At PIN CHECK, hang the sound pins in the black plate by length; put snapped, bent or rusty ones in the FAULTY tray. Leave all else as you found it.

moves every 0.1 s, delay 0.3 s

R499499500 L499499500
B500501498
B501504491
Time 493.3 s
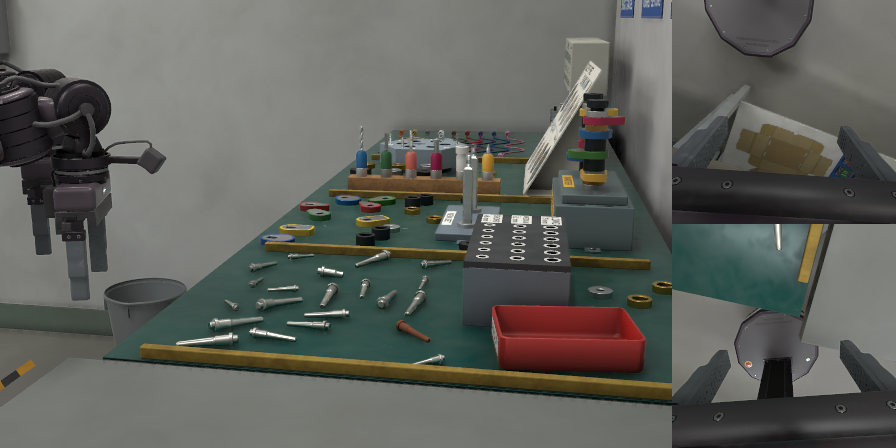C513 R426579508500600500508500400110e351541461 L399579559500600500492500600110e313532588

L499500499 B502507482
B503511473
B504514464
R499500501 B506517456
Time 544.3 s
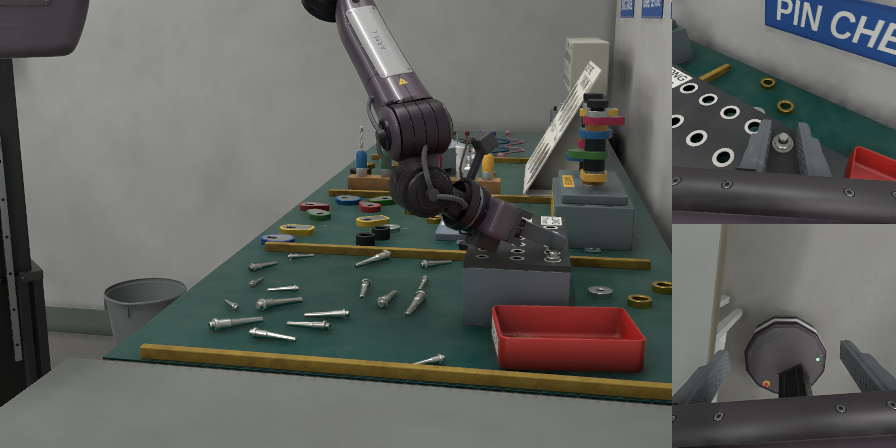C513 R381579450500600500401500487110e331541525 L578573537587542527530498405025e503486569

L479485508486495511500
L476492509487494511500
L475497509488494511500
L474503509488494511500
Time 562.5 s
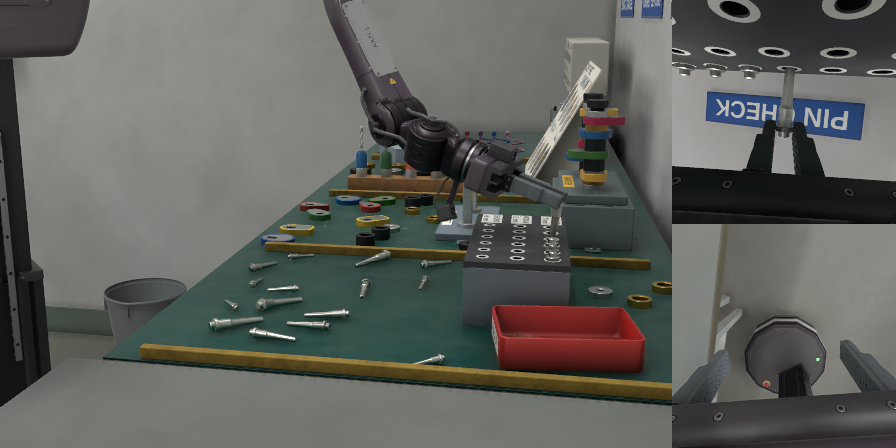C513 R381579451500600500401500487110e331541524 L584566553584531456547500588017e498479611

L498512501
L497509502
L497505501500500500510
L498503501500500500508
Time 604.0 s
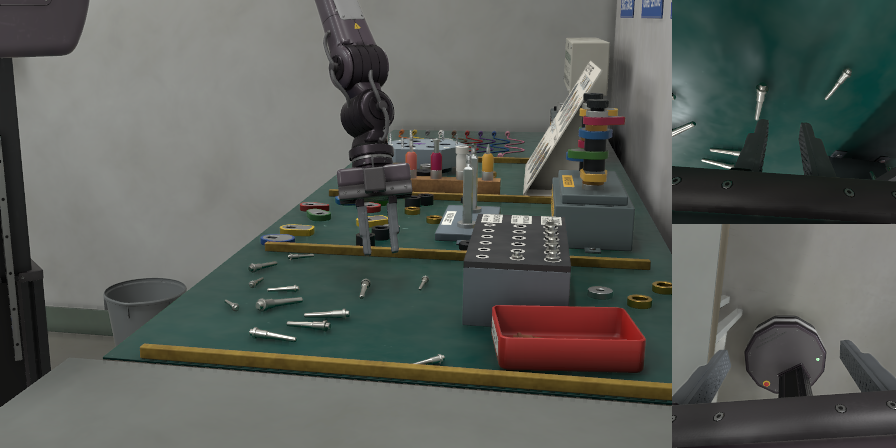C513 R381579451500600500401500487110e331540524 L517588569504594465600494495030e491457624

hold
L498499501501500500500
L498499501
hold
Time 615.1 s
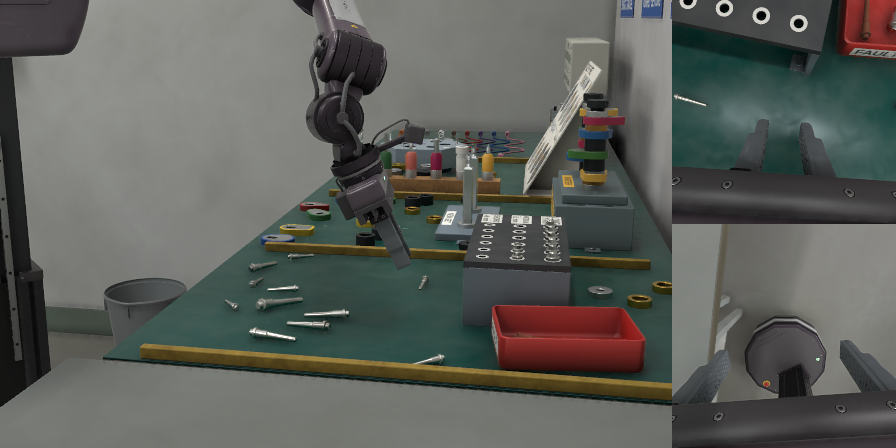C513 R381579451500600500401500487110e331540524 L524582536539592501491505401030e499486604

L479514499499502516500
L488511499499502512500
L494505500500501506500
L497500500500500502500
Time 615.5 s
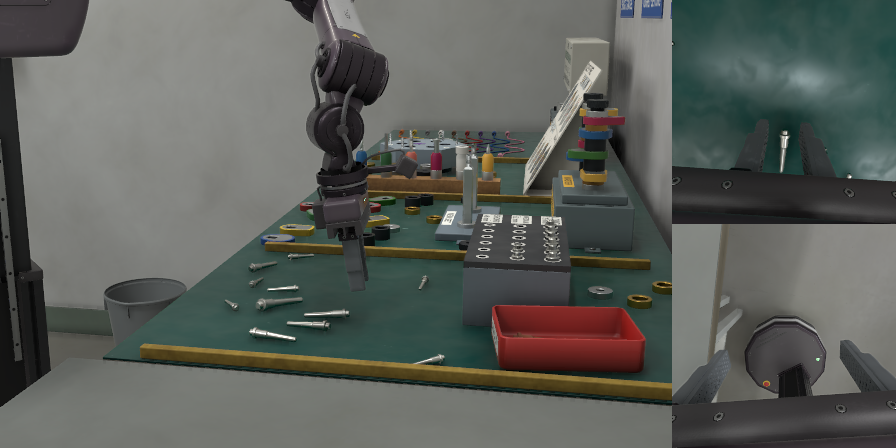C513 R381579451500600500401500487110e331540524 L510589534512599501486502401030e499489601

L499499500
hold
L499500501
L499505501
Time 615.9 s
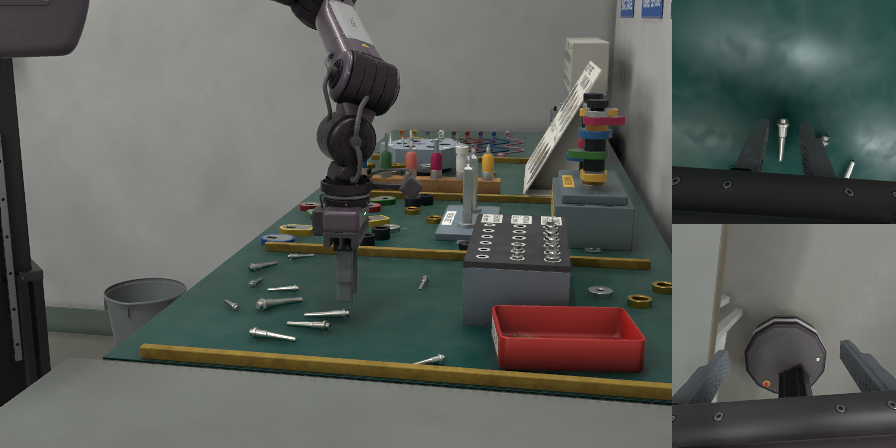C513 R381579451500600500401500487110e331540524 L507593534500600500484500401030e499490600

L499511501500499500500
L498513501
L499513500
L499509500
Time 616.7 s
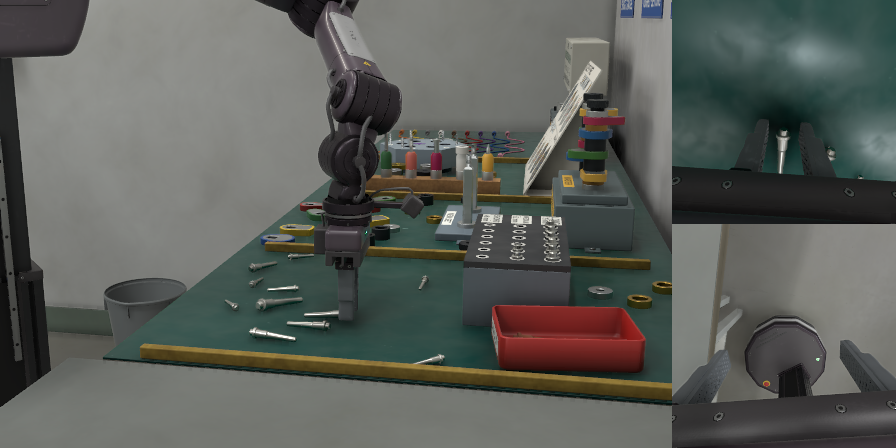C513 R381579451500600500401500487110e331540524 L507599534499600500485500401030e498494599

L499499500500500499470
hold
hold
hold
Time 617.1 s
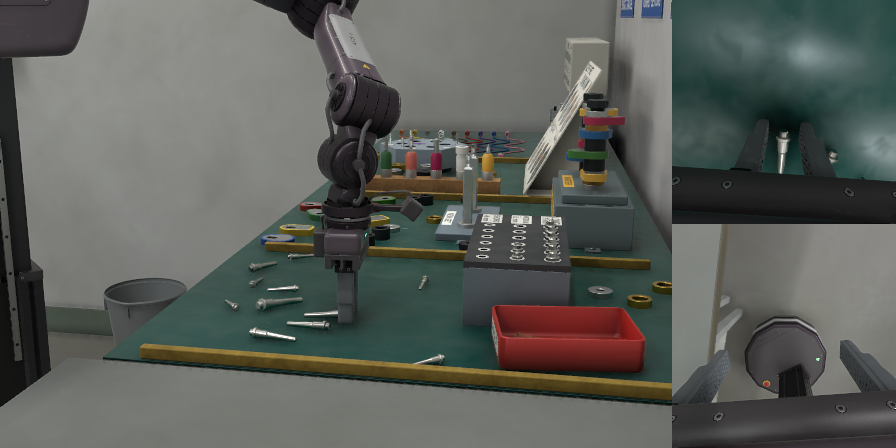C513 R381579451500600500401500487110e331540524 L507600534500600500485500401030e498494599

hold
hold
hold
hold
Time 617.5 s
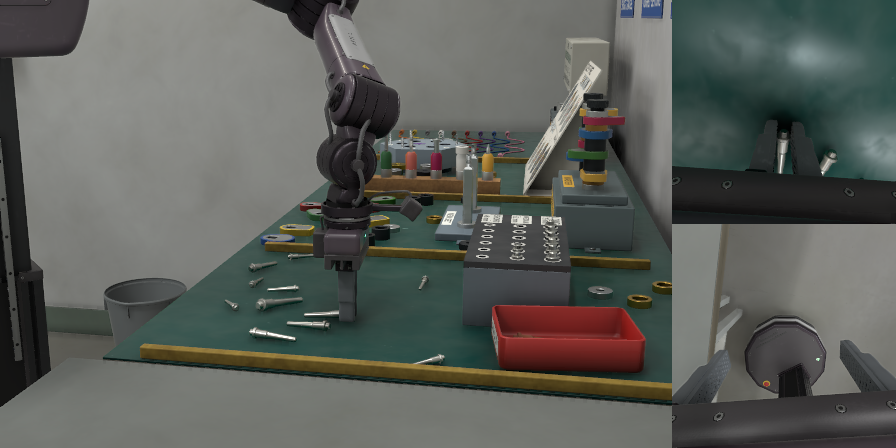C513 R381579451500600500401500487110e331540524 L507600534500600500485500401013e498494599

L500494501500499496500
L501487501500498490500
L506480502500498486500
L512474504501498484500
L519470504501498483500
L524470505500498482500
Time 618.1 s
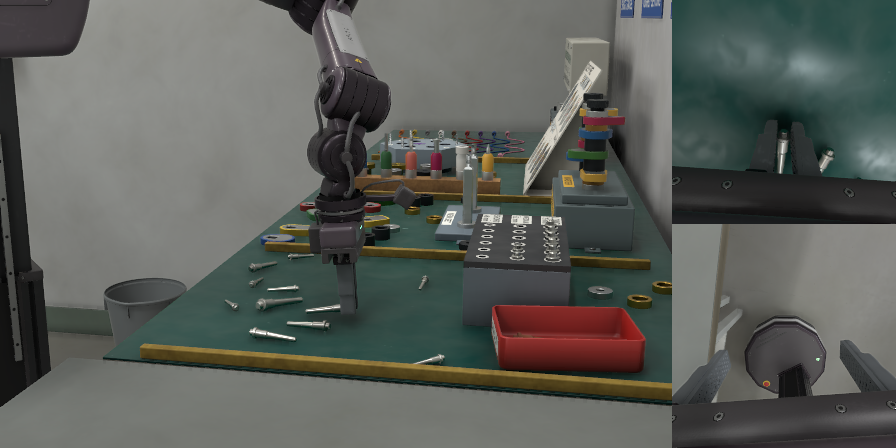C513 R381579451500600500401500487110e331540524 L508595535513599500487502401013e498491601

L528472507500498482500
L530473507500498483500
L531474507500498483500
L531475508500498482500
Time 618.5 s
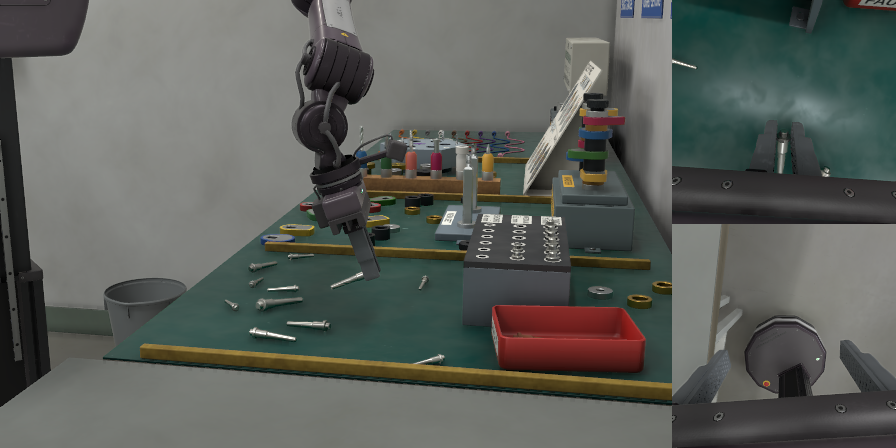C513 R381579451500600500401500487110e331540524 L519583537539592501491505401013e499486604

L531477508500498482500
L532478508499499482500
L533479508499499482500
L534479508499499482500
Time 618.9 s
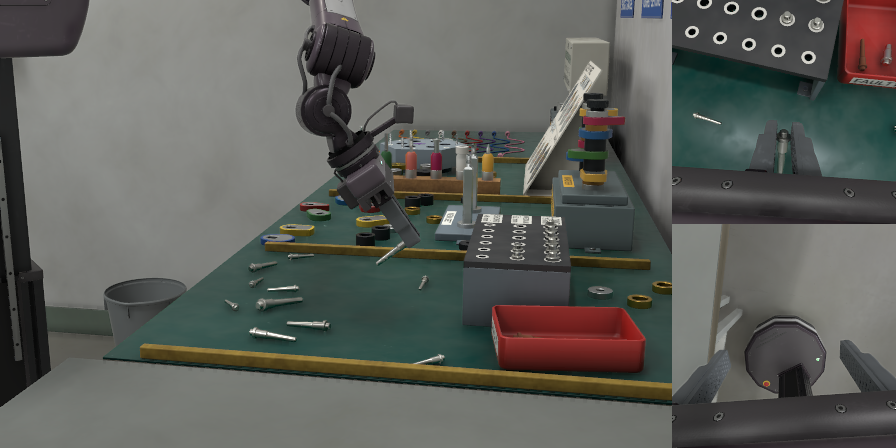C513 R381579451500600500401500487110e331540524 L532573540559581502495506400013e499482606

L534481508499499483500
L534482508499499483500
L534484508498499483500
L532487508498499484500
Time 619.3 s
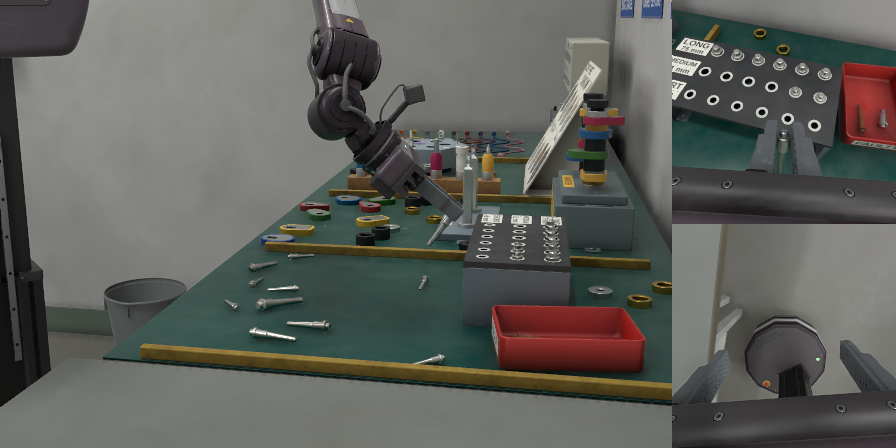C513 R381579451500600500401500487110e331540524 L549564543580560503499506400013e498477611

L530491508499500484500
L526496506499500485500
L521500505499500485500e505520478
L513505502499500486500e503523476
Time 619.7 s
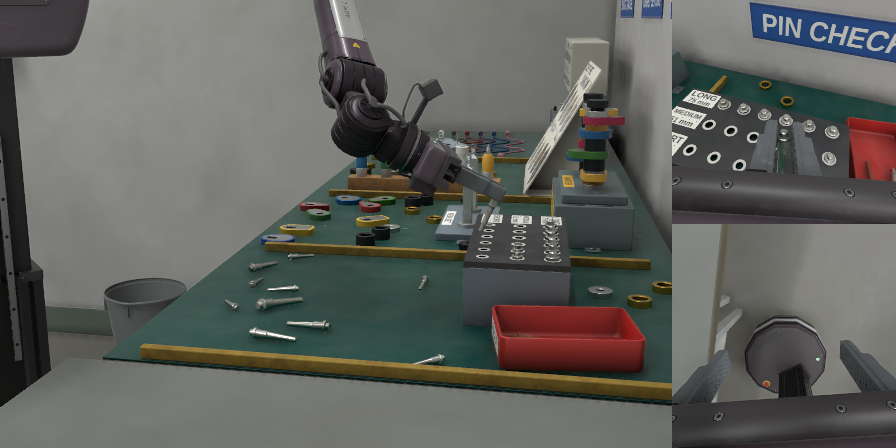C513 R381579451500600500401500487110e331540524 L563559546591542504503503400013e498476612

L506505500499500489500e502522478
L500503500
hold
hold
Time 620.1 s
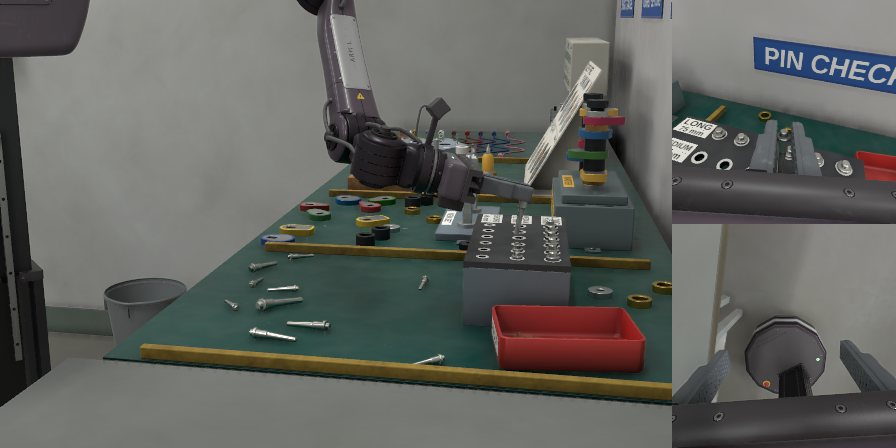C513 R381579451500600500401500487110e331540524 L571561548597523504503502400013e499484604

hold
L498502500
L498506500
L497511500
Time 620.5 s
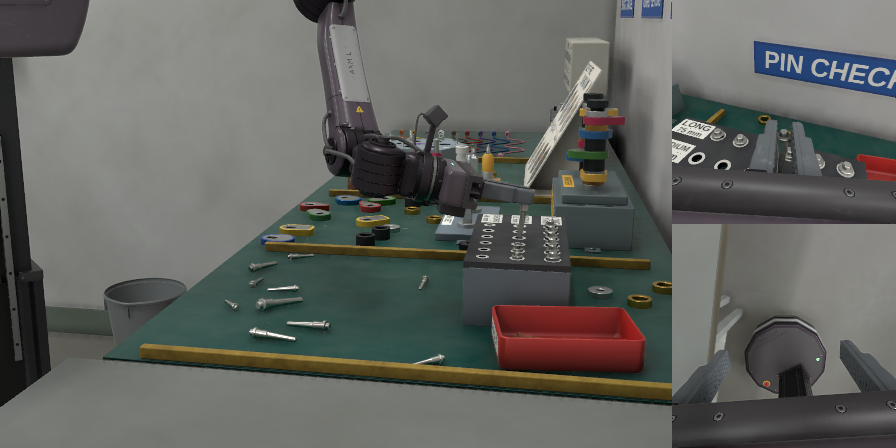C513 R381579451500600500401500487110e331540525 L571561548598520504504501400013e500487601

L497514500500500499500
L496517500
L495518501
L495516501
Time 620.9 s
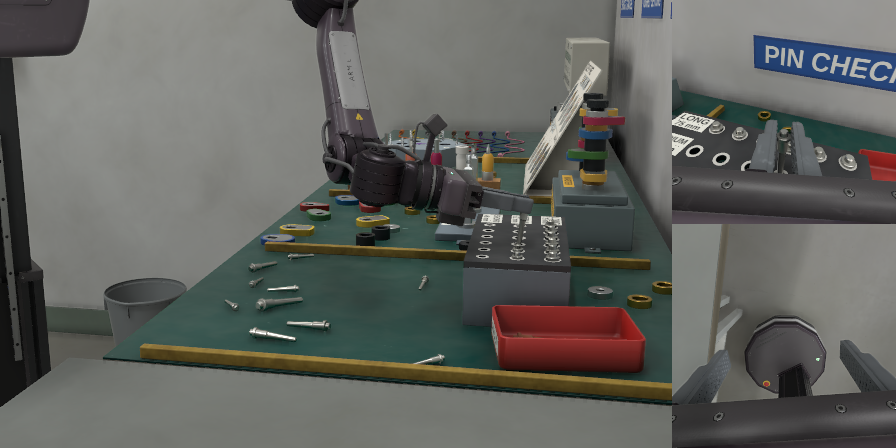C513 R381579451500600500401500487110e331540524 L571565548598520504504501400013e499489600

L496513500
L497509500
L498505501500500500510
L498502501500500500508
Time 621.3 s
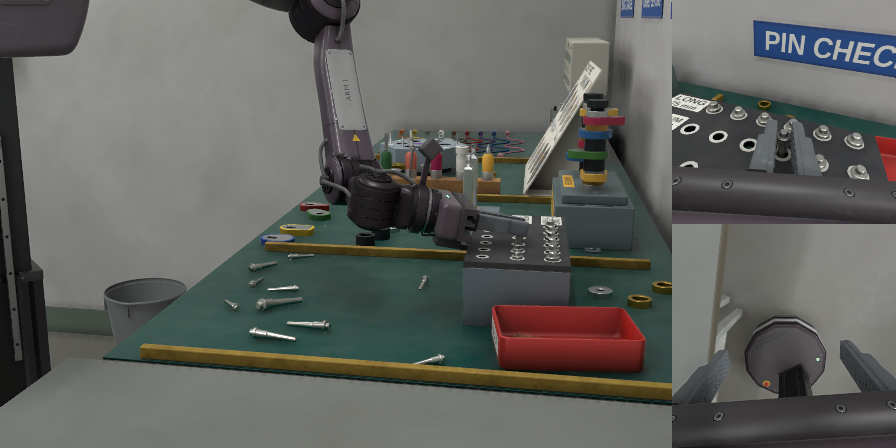C513 R381579451500600500401500487110e331540524 L570573548598519504503501400013e498495595

hold
hold
hold
hold
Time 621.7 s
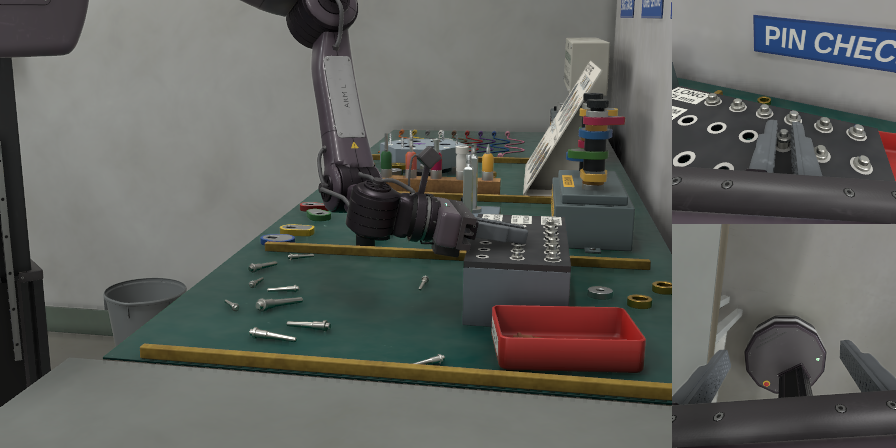C513 R381579451500600500401500487110e331540524 L570575548598519504504501400014e498497595

hold
hold
hold
L497493501504501502500
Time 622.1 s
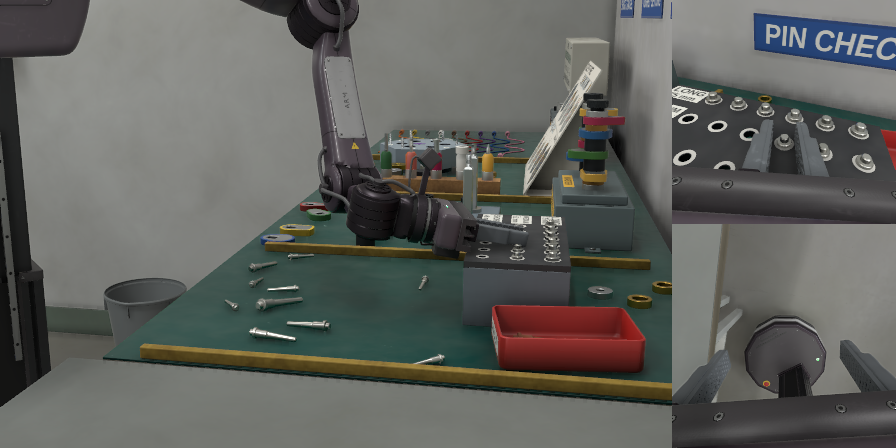C513 R381579451500600500401500487110e331540524 L570575548598519504504501400021e498497595

L494489502509502505500
L487486505512502507500
L480485508514503508509
L475488510515504509500
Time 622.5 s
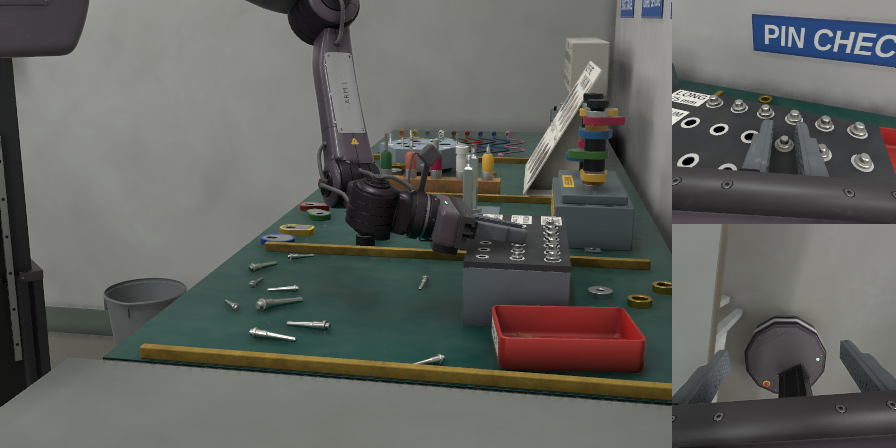C513 R381579450500600500401500487110e331540524 L569574548598521504502506400021e498495596

L473492511515504509500
L473495510515504509500
L473497510515505509500
L473498511515506508500
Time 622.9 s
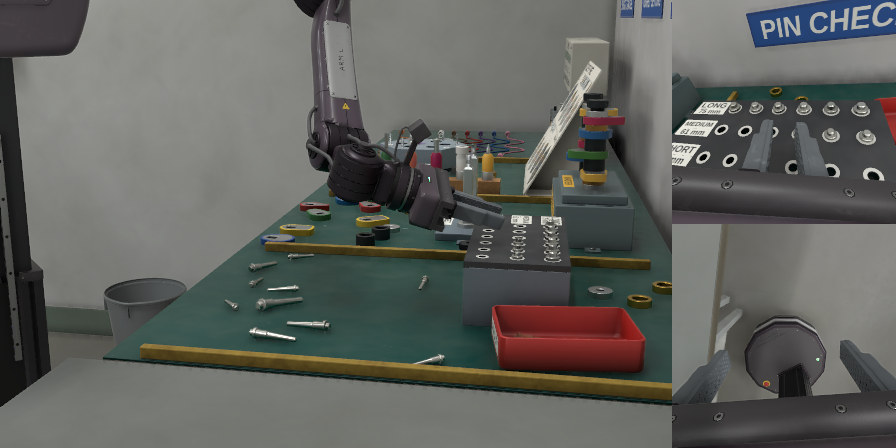C513 R381579451500600500401500487110e331540524 L560569552594533505495527404021e499485604

L472500511514506509500
L472500511514506509500
L472500512514506509500
L472502512514507509500
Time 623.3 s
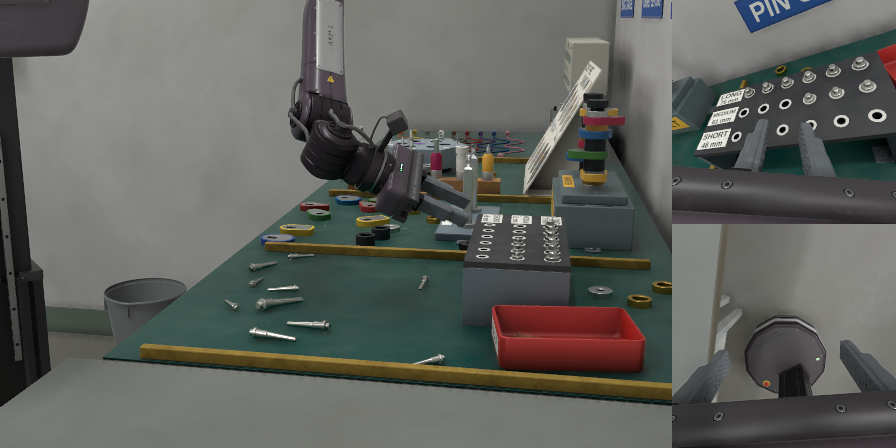C513 R381579451500600500401500487110e331540524 L549568557590544506483547414030e498478611

L472503511513507509500
L472503511513507510500
L473503512513508510500
L473504513513508510500
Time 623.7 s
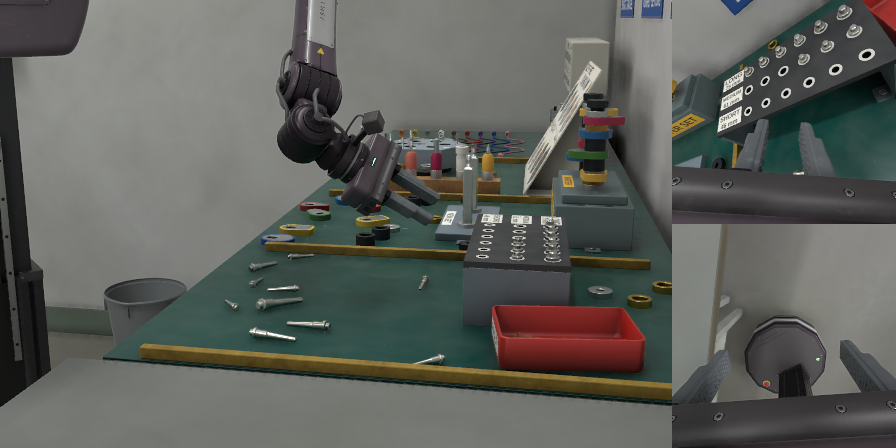C513 R381579451500600500401500487110e331540524 L537569561583555508467561428030e496471616

L473504513513509510500
L473504512512509510500
L473505512512509510500
L474505511512510509500
